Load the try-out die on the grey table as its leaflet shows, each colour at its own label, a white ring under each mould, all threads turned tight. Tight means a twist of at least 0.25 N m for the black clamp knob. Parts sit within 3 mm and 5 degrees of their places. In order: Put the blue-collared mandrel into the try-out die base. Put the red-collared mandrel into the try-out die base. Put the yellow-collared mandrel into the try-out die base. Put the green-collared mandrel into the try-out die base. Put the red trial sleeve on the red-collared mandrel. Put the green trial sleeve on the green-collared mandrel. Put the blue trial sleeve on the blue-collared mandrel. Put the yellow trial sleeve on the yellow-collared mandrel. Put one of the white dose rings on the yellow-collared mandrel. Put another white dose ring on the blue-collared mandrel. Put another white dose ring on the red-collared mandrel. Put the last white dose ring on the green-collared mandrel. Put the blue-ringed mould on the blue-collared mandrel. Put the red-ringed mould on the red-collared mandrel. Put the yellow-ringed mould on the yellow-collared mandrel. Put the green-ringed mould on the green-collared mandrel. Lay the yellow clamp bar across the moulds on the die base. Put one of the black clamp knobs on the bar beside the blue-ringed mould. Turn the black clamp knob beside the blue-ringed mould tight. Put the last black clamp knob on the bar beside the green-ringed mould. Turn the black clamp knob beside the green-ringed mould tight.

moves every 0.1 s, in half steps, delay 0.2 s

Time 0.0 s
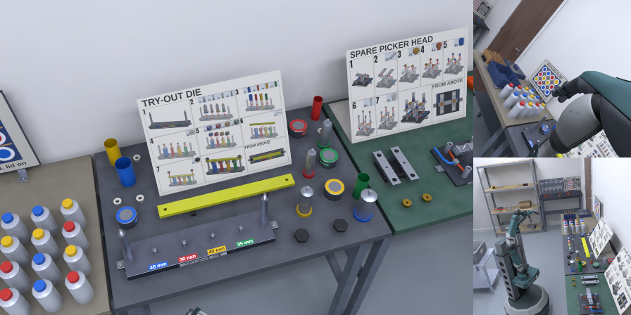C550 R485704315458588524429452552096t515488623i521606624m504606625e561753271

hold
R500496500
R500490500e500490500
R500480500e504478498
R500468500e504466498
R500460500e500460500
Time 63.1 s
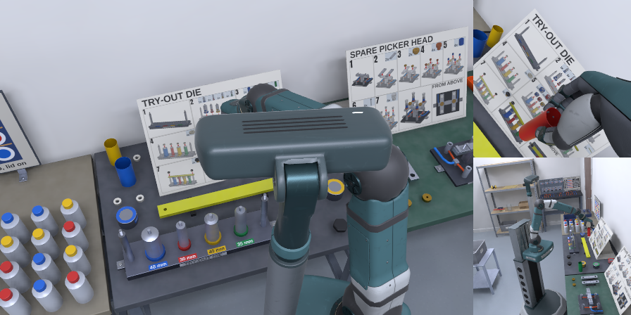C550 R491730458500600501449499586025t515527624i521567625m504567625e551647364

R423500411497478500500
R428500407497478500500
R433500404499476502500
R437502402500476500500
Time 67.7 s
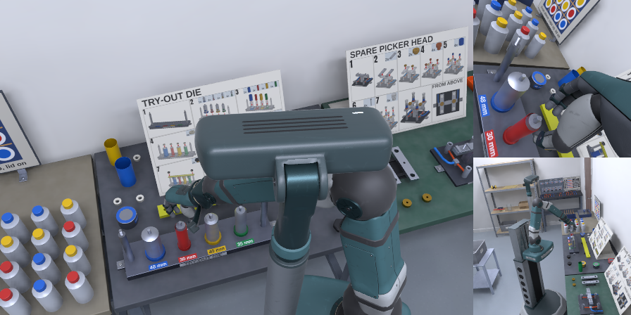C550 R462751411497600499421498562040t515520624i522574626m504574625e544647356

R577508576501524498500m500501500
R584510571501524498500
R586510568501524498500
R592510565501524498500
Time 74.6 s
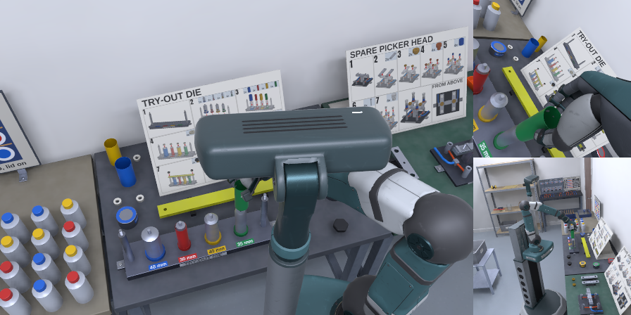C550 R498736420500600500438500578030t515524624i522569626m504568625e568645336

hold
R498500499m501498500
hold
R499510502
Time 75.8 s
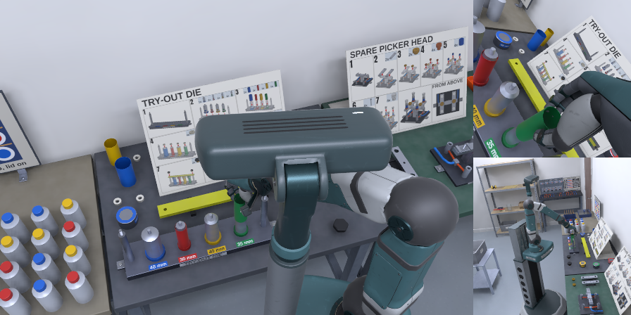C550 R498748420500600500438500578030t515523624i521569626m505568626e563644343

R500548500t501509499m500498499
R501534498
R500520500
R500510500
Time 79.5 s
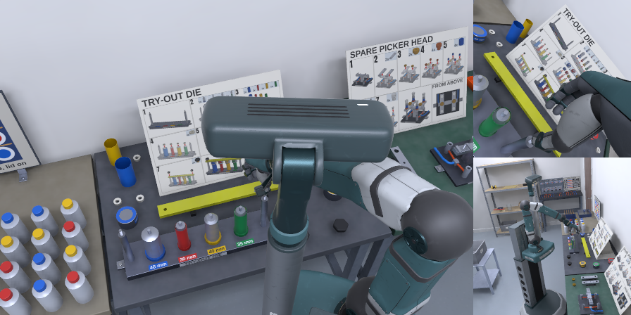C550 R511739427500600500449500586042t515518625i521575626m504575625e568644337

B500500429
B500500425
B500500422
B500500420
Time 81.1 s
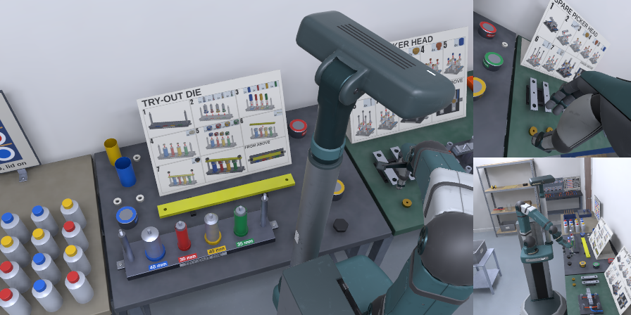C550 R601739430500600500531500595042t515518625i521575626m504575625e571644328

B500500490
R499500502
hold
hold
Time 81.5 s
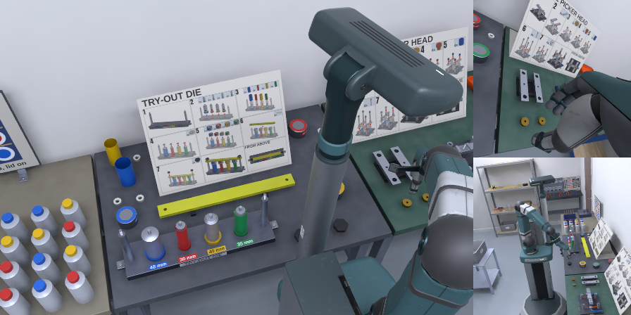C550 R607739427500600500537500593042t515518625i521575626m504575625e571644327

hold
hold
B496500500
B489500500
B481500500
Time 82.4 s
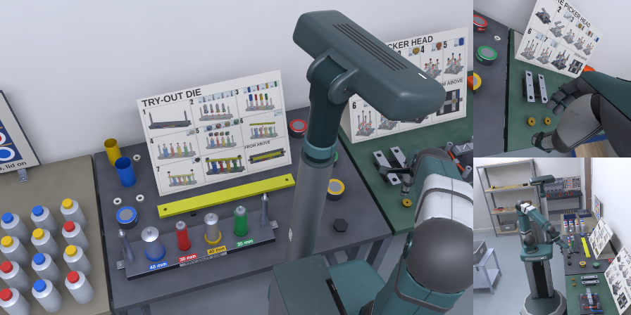C550 R600739425500600500537500593042t515518625i521575626m504575625e564644325

B447500501
B442500501
B438500501
B435500501
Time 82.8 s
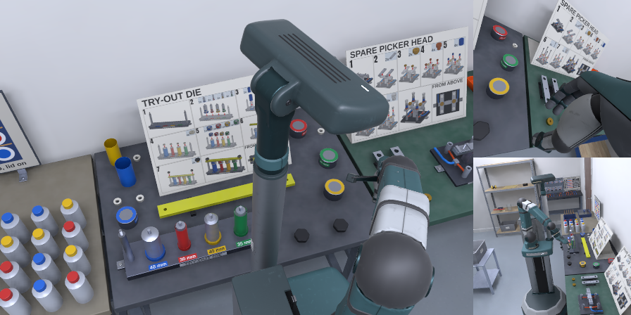C550 R580739420500600500537500593042t515518625i521575626m504575625e544644320

B433500501
B431500501
B430500501
B430500501
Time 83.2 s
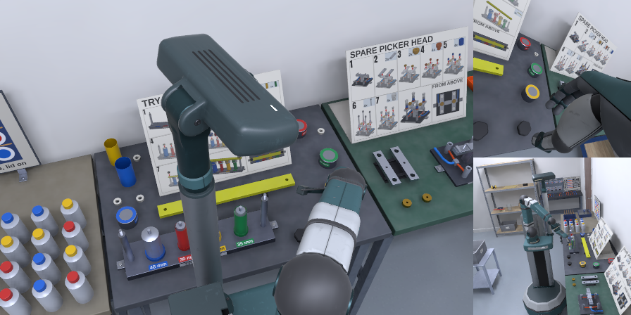C550 R556739413500600500537500593042t515518625i521575626m504575625e517644312

B431500501
B433500501
B436500501
B439500501
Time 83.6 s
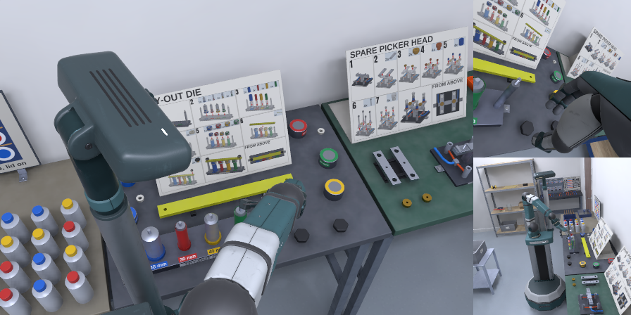C550 R522739404500600500536500593042t515518625i521575626m504575625e487644303

B444500501
B449500501
B455500501
B461500501
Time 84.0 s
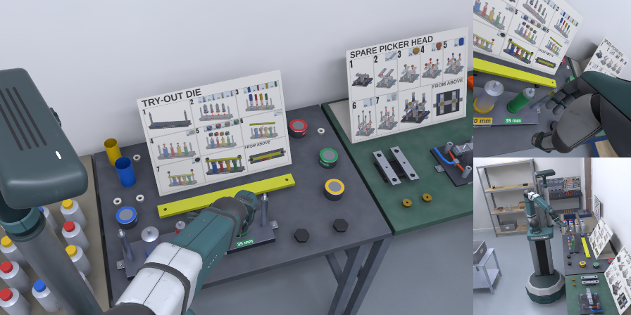C550 R498739397500600500536500593042t515518625i521575626m504575625e461644296

B468500501
B475500501
B483500500
B490500500
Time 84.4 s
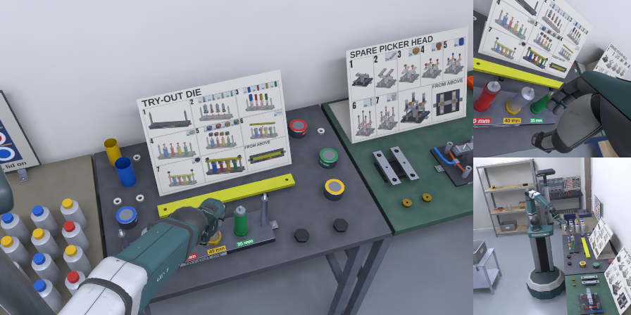C550 R480739392500600500536500593042t515518625i521575626m504575625e444644291

hold
hold
hold
hold
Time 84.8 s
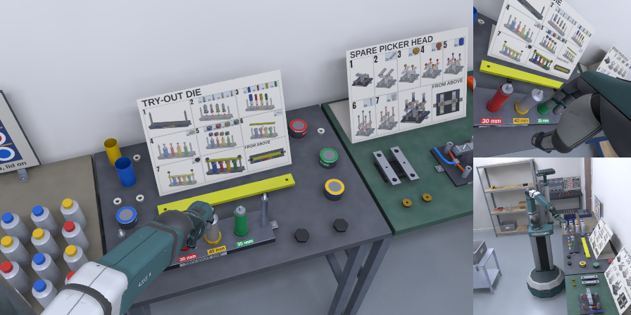C550 R473739390500600500536500593042t515518625i521575626m504575625e439644289

hold
hold
R487498510500496500500t500496500i500504500m500504500
R470498522500490500500t500492500i500508500m500508500
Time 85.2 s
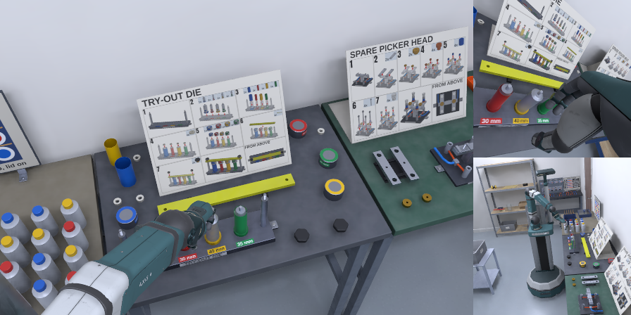C550 R474739390500600500536500593042t515518625i521575626m504575625e439644289

R452502544500484500500
R439506564500480500500
R437516580500480500500
R441524591500480500500
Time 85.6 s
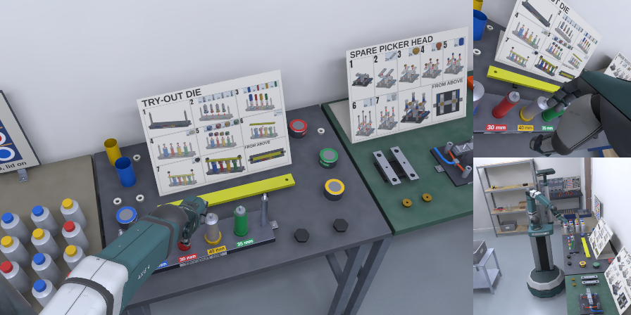C550 R468739395500600500529500596055t515512625i521581626m504582625e441644292

R443528595502482501500
R443530595502484501500
R442530592502486501500
R440530592502486501500
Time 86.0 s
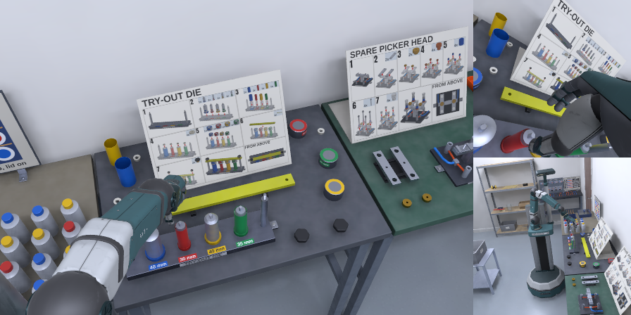C550 R457743411500600499516501599058t515510625i521583626m504583625e444645310

R438530591503486500500
R436530590503488500500
R433530588502488501500
R431530583502488501500
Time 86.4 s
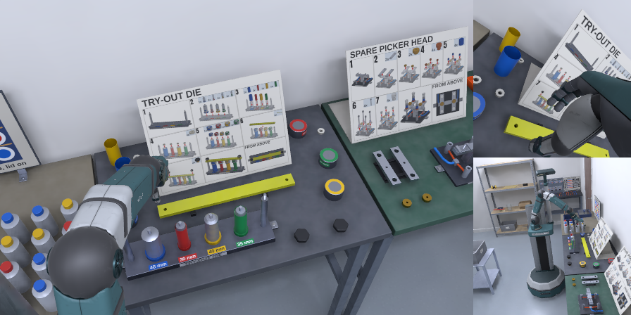C550 R443750434500600499503501600058t515510625i521583626m504583625e443652330

R427528580504488501500
R424528577504488501500
R425528573502488501500
R431526565502490501500
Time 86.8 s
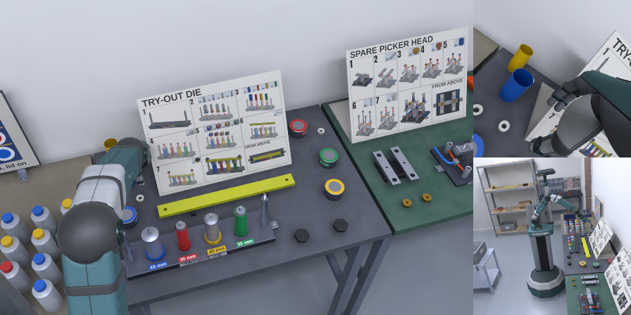C550 R428757452500600499494501600058t515510625i521583626m504583625e438661346

R444520548502492501500
R462514531503494500500
R480506515
R493502502502500501500
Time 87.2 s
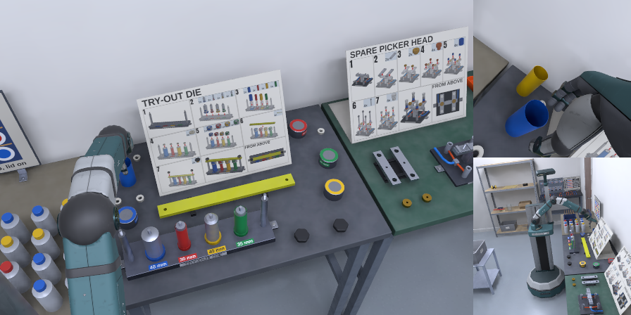C550 R414763465500600499486501599058t515510625i521583626m504583625e433673358

R498500499
hold
R500502500
R500514500
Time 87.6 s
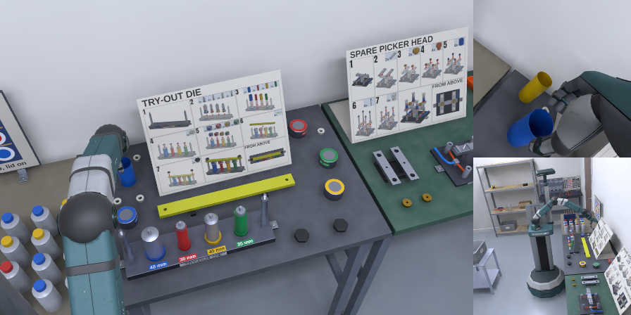C550 R411764467500600500485500599058t515510625i521583626m504583625e431675360

R499528502t500501500
R499534502t500505500i500497500m500498500
R500532500t500501500i499500500m500499500
R500520497t500504500i500498500m500498500
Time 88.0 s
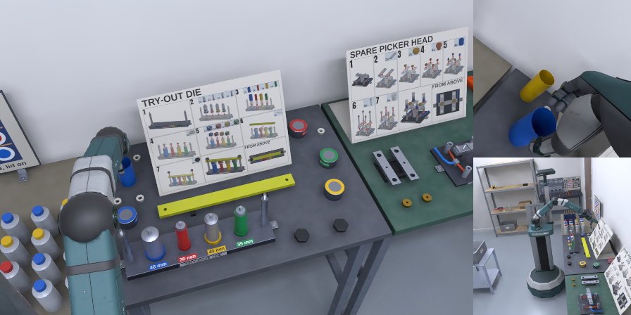C550 R411767467500600500485500599058t515510625i521583626m504583625e431676361

Rt500500499i500500499m500499500
R500500500t500504500i500497500m500499500
Rt500504500i500494500m500494500
Rt500504500i500495500m500489500
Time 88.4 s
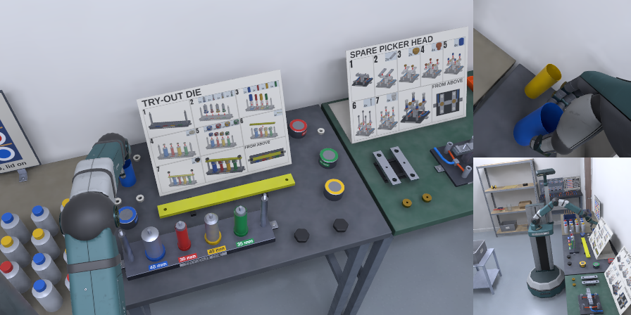C550 R411771467500600500485500599053t515514625i521581626m504582625e431678362

Rt500504500i500495500m500495500
Rt500501500i500499500m500501500
Rt500506499i500498500m500501499
Rt500510498i500495499m500498499
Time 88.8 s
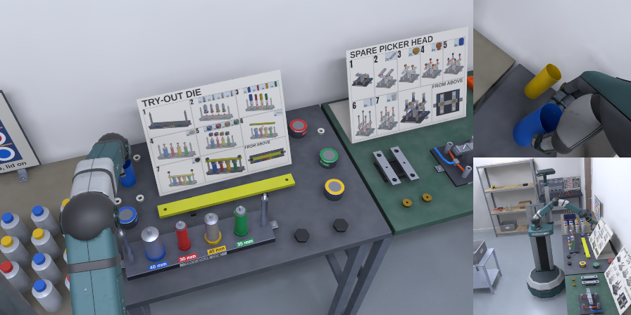C550 R411771467500600500485500599045t515516625i521576626m504576626e431678362

R501496498t500511498i500493499m500496499
R505486491
R509474482t501510499i499492499m500495499
R521460463500502500500
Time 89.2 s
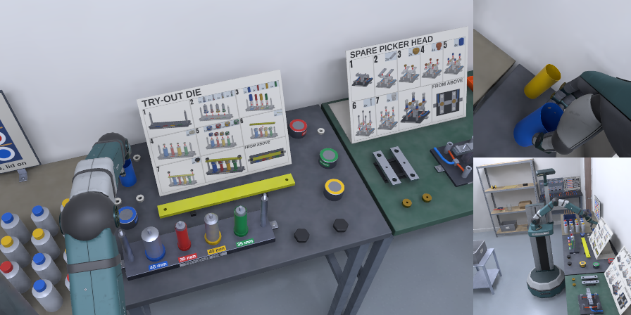C550 R411771467500600500485500599043t515518624i521576625m504577625e431678362

R535448443500504500500
R540444430500506500500
R541446423499506502500
R542448418497506500500
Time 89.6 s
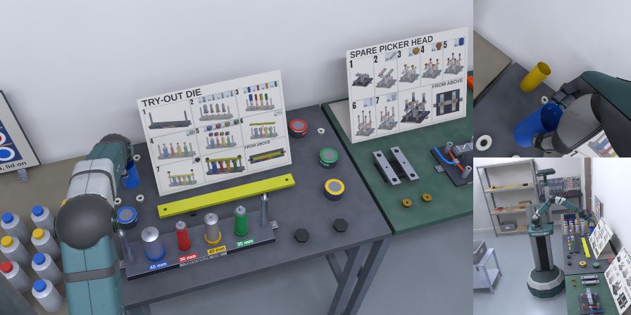C550 R417761458500600501487499599043t515517624i521575625m504576625e433669354

R541446415498506499500
R539446416498506499500
R537446417497506500500
R536446416497506500500
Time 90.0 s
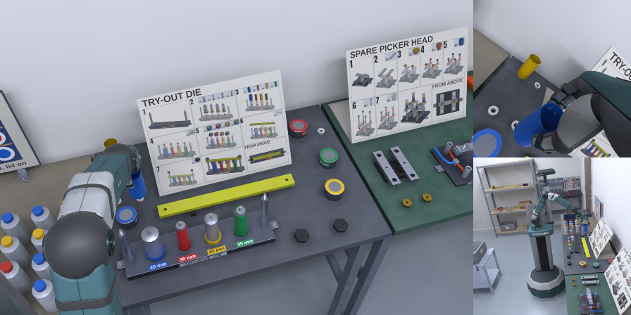C550 R426750440500600501492499600043t515517624i521575625m504576625e438655337

R535448413497506500500
R534448412498506499500
R531454412498506499500
R528474413497506500500
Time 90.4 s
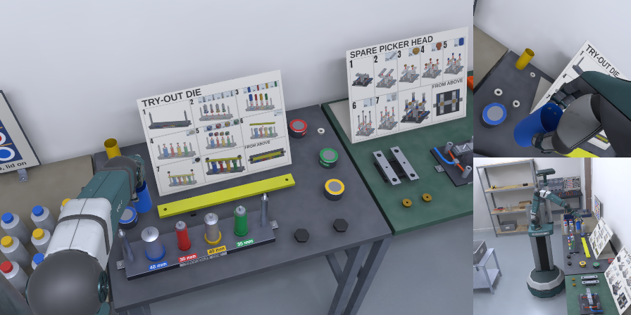C550 R434738421500600501497499600043t515517624i521575625m504576625e441647316

R524496422497506500500
R516518451497504500500
R509528479
R504520495
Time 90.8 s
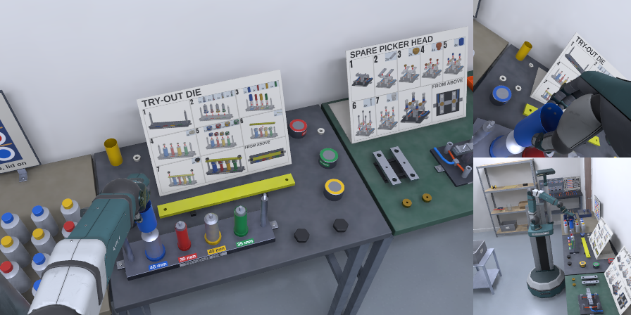C550 R439734404500600501501499600043t515517624i521575625m504576625e441644296

hold
R501500498
hold
R502502501
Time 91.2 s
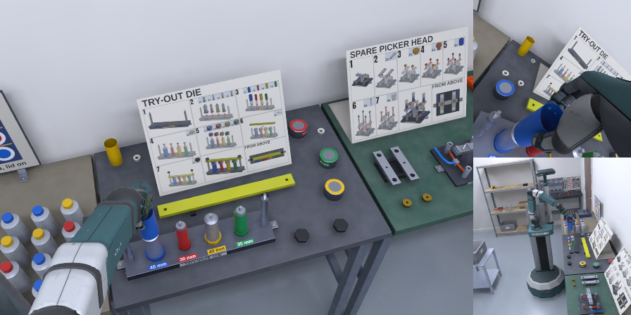C550 R440738403500600500502500600043t515517624i521575625m504576625e441644296

R499510502502502501500
R499518502
R499522502499502502500
R500528500
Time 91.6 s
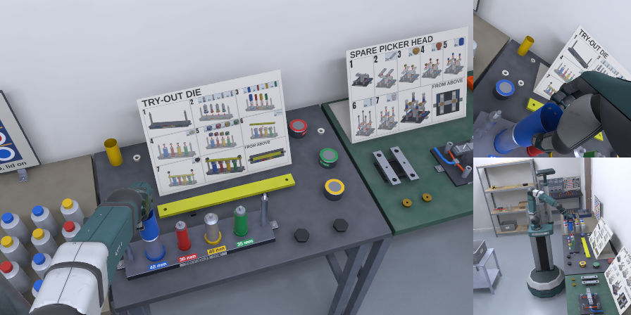C550 R439739403499600500503500600043t515517624i521575625m504576625e441644296

R500540500
R500550500
R500560500
R500562500
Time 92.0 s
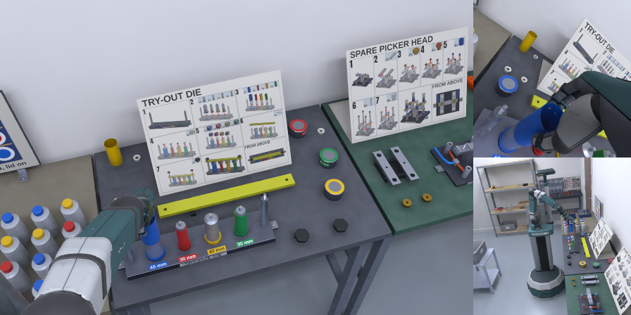C550 R439747403499600500503501600043t515517624i521575625m504576625e441644301

R501556498
R501546498
R501534498
R500522500
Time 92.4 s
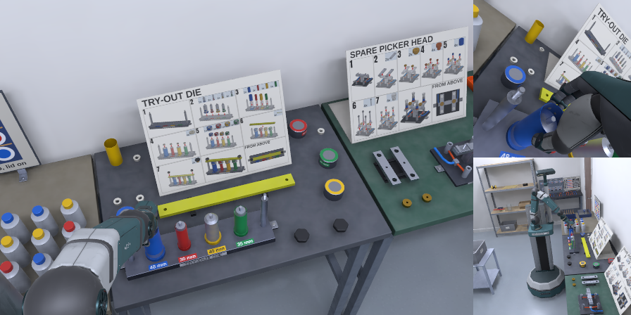C550 R439758403499600499503501600043t515517624i521575625m504576625e442645310

R500510500
hold
hold
Rt500506500i500497500m500498500
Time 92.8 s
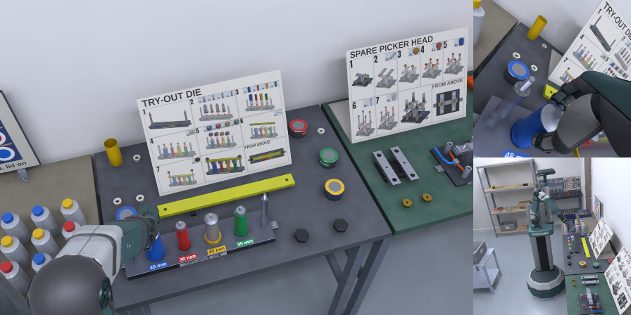C550 R439764403499600500503500600043t515517624i521575625m504576625e442646314

Rt500499500i500499500m500499500
Rt500498500i500502500m500502500
Rt500496500i500504500m500504500
Rt500495500i500506500m500506500
Rt500496500m500504500
Rt500498500
hold
R500492500t500501500
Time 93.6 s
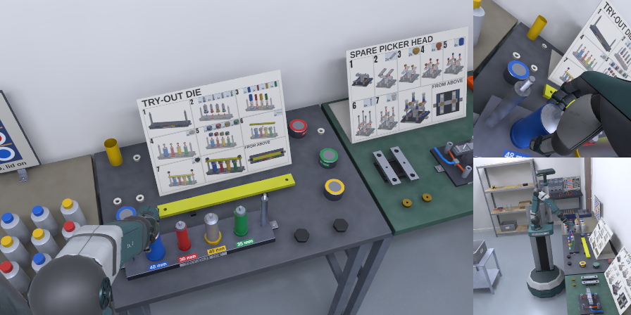C550 R439764403499600500503500600054t515512625i521581626m504581625e442646314

R500478500
R498456506
R495436516502498501500
R489442540t500502500i500498500m500499500
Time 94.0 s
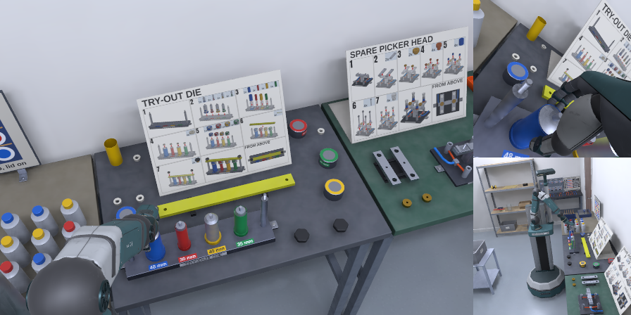C550 R439761403499600500503500600055t515512625i521582626m504582625e442646313

R481468572499500504500t500507500i500496500m500498500
R475494593499502507500t500502500i500499500m500499500
R469508598t500506499i500496499m500497499
R466512595501500506500t500498500i500500499m500499500
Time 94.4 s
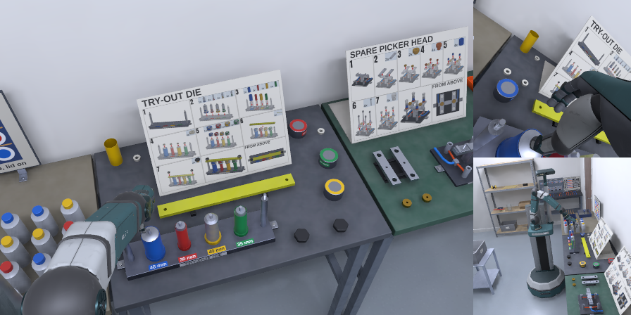C550 R437750412498600500503500600051t515514625i521580626m504581625e441646312

R464512594502500507500t500498500
R463514595503500505500i500501500
R461514594503500505500
R458512592502500507500i500500501
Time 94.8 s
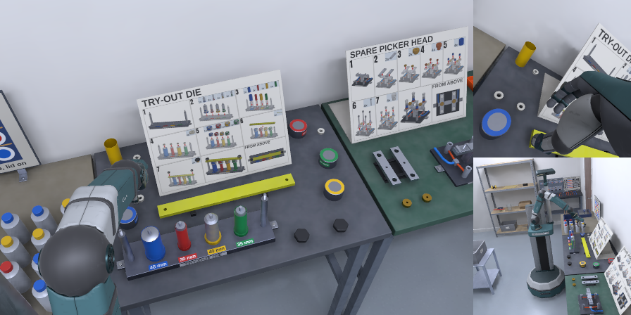C550 R429752433493600499504501600048t515516625i521579625m504579625e439652331

R455512592
R454514591503500505500
R451514588502502507500
R451512588502502507500
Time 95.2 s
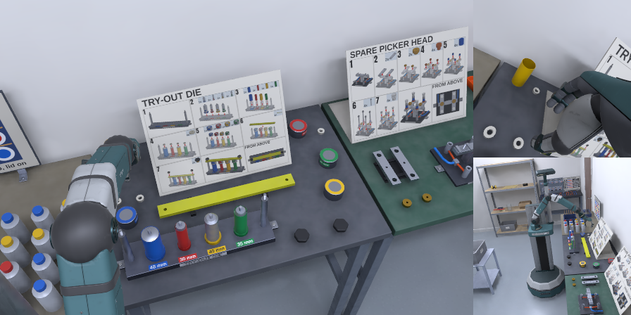C550 R420755454490599499504501600049t515515625i521579626m504579625e436662347

R448512589503500505500
R447516583503500505500
R449518577503502505500
R460522560502500504500
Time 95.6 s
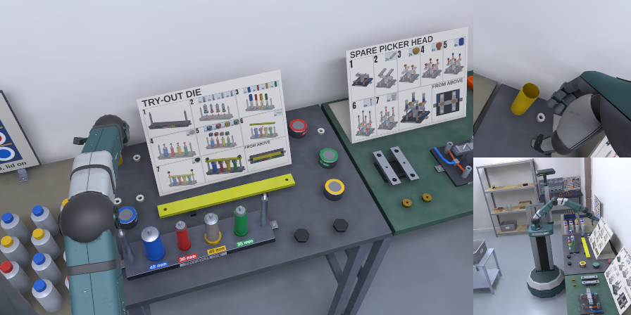C550 R409758473486599500504501600049t515515625i521579626m504579625e431677362

R474526536
R486520517
hold
hold
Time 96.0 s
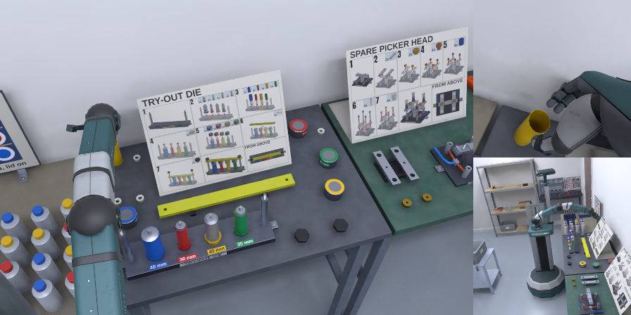C550 R400763486483599499504501600049t515515625i521579626m504579625e427695372

hold
R500500500
R500502500
R500514500
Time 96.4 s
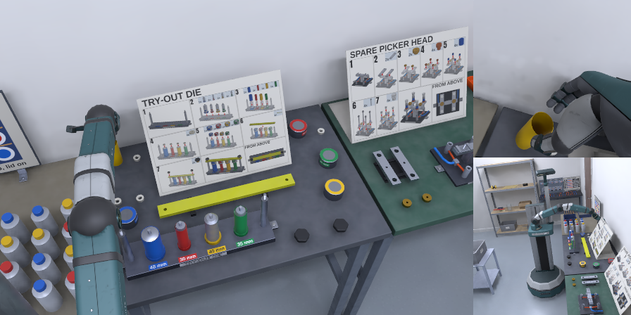C550 R399764487483598500504501600049t515515625i521579626m504579625e427696372

R499528502t500501500i500499500
R499534502t500505500i500497500m500498500
R500532500t500501500i500499500m501500500
R501520498t500504500i500497500m500498500
